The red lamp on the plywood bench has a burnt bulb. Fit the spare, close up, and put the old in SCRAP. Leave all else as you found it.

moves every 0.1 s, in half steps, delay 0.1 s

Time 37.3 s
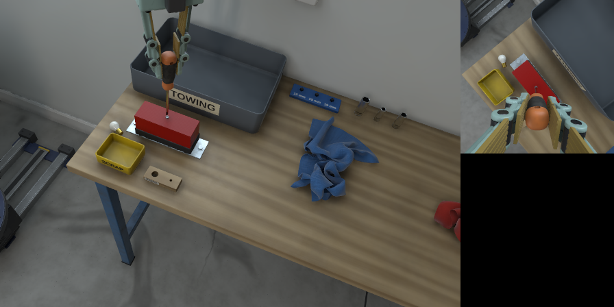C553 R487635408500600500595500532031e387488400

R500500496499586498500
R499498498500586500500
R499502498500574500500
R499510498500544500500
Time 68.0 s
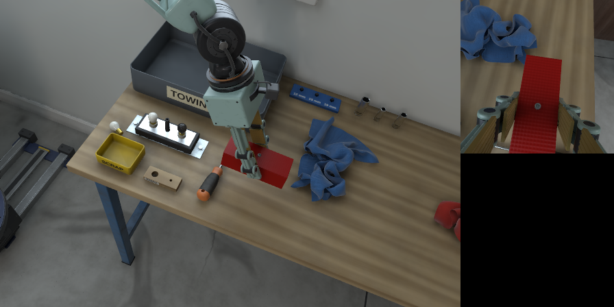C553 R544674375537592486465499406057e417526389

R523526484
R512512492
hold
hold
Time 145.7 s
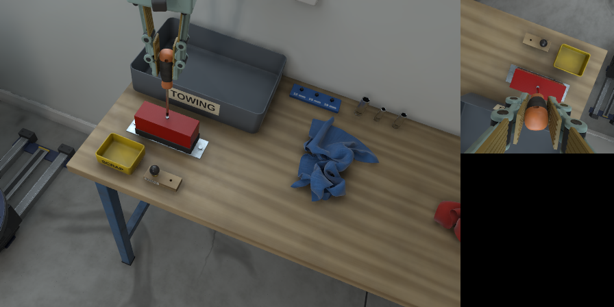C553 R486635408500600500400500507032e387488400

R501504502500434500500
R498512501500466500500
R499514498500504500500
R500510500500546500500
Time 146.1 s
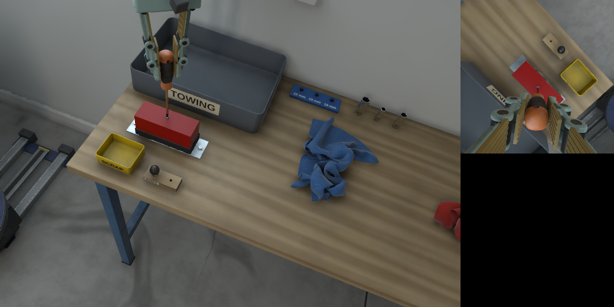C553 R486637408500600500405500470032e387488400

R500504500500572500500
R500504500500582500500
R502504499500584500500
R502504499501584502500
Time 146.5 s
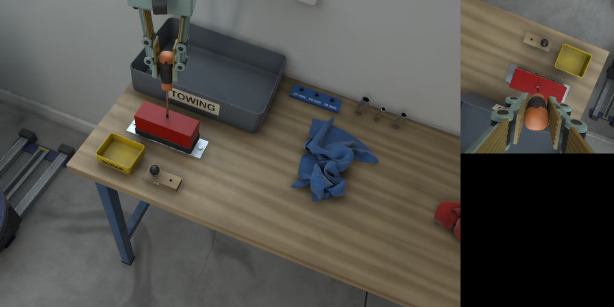C553 R486637408501600500402501520032e387488400

R502504499501584502500
R500504500500584500500
R497504499499584498500
R500504500500584500500
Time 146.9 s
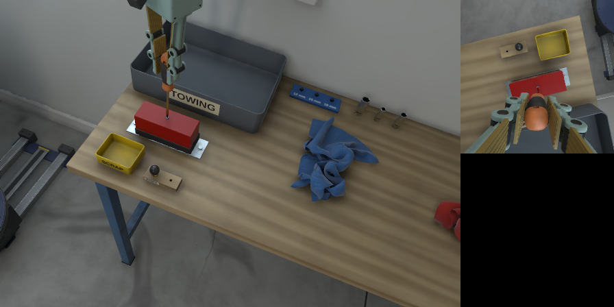C553 R486637408500600500426500567032e388489400

R500504500502584499500
R500504500502584499500
R500504500500584500500
R500504500500584500500
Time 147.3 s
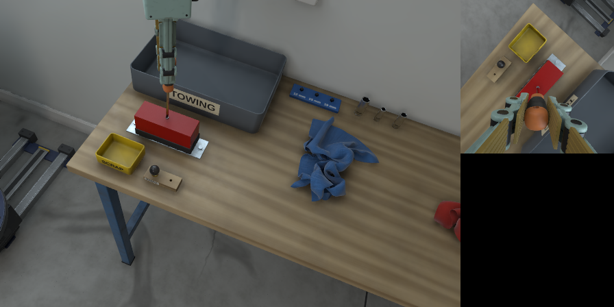C553 R486637408500600500484500599032e387488400

R500504500502582499500
R497504499502582499500
R500504500502584499500
R503504501501584502500
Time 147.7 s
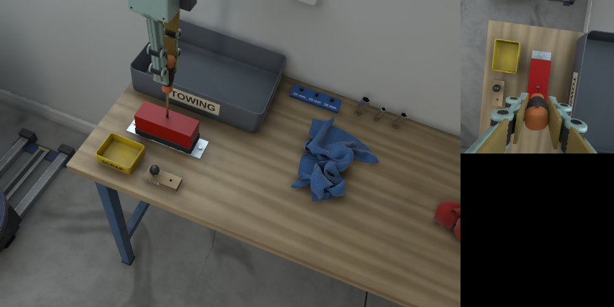C553 R486637408500600500542500591032e387488400

R501504502500584500500
R498504501501584497500
R498504501501584497500
R500504500502584499500
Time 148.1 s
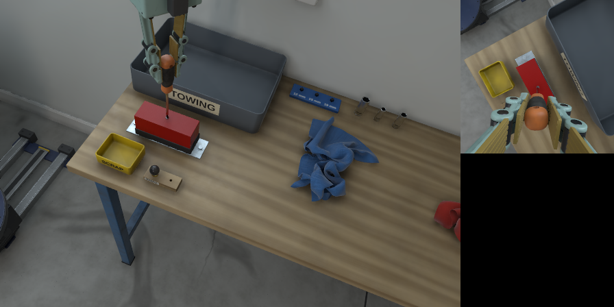C553 R486637408500600499583501556032e387488400

R503504501502584499500
R503504501502584499500
R501504502502584499500
R503504501500582500500
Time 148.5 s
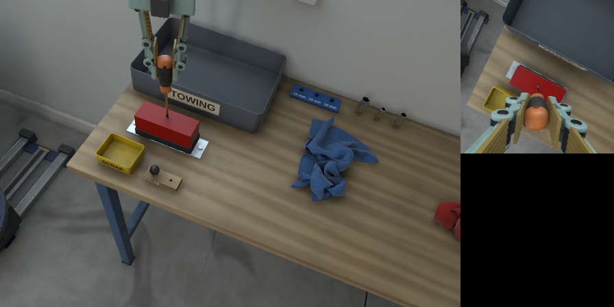C553 R486637408499600500600501492032e387489400

R500504500501582497500
R500504500501584497500
R500504500501584497500
R503504501500584500500
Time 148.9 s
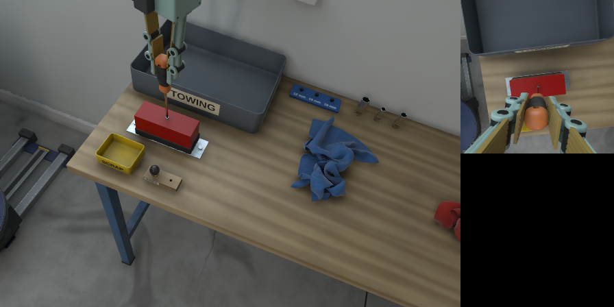C553 R486637408500600500582500443032e387488400

R503504501500584500500
R500504500499574498500
R500504500499544498500
hold
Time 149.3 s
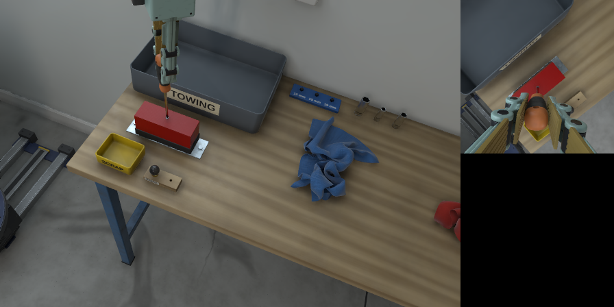C553 R486637408500600500533500406032e388489400

hold
hold
R500496500
R500488500499494498500
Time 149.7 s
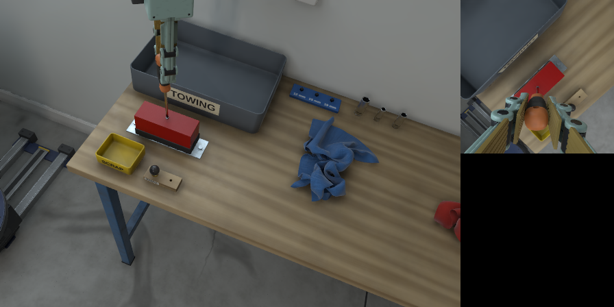C553 R486637408500600500531500405032e388489400

R500488500500466500500
R500492500500436500500
R502500499500420500500
R499500498500418500500
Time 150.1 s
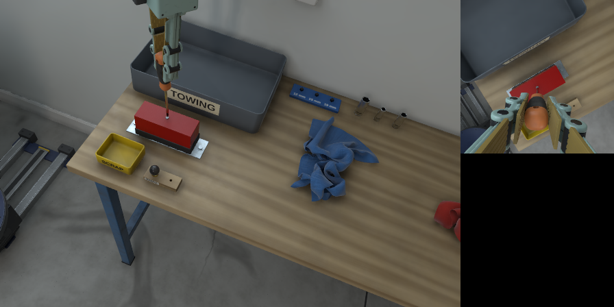C553 R486636408500600500559500419032e386488400

R499500498500420500500
R499500498500420500500
R500500500500418500500
R500500500500418500500
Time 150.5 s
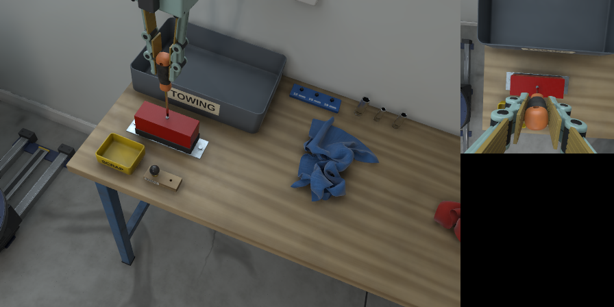C553 R486636408500600500591500459032e386488400

R500500500500418500500
R500500500500418500500
R502498499500418500500
R502500499500418500500
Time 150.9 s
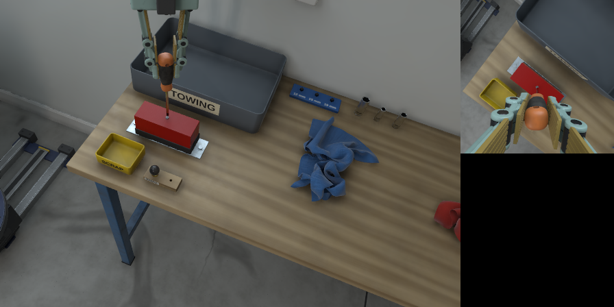C553 R486636408500600500597500526032e386488400

R500500500500418500500
R500500500500418500500
R500498500500418500500
R500498500500418500500
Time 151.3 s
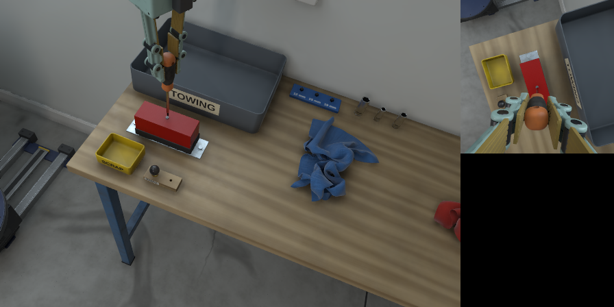C553 R486636408500600500565500576032e387488400

R500500500500418500500
R502500499500418500500
R502500499500418500500
R500500500500418500500
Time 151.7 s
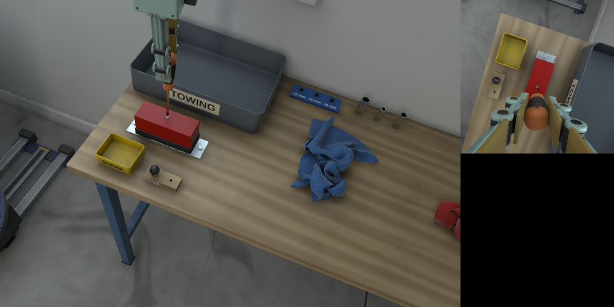C553 R486636408500600500510500599032e387488400

R500500500499418498500
R500500500499418498500
R500498500500418500500
R501498502500418500500
